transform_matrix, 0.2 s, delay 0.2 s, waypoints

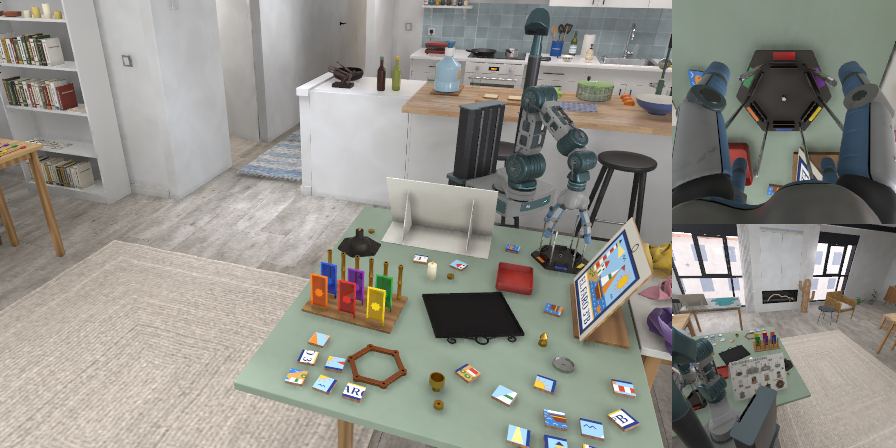R 440 -121 938, 0 0 -100, 100 -8 0, 160, tips 0 -93 158, 94 0 157, 0 93 158, -94 0 157. Base. Camera 1449 -1685 1801, -77 45 -45, 50 86 0
matrix: 0.079 0.997 -0.001 0.440 0.997 -0.079 -0.001 -0.121 -0.001 -0.001 -1.000 0.938; gripper: 0.160; thumb: 0.000 -0.093 0.158; index: 0.094 0.000 0.157; middle: 0.000 0.093 0.158; ring: -0.094 0.000 0.157
base: 0.000 0.000 0.000

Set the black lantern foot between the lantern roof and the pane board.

matrix: 0.084 0.996 0.001 0.440 0.996 -0.084 -0.004 -0.121 -0.004 0.001 -1.000 0.900; index: 0.093 0.000 0.157; middle: 0.000 0.093 0.157
base: 0.000 0.000 0.001
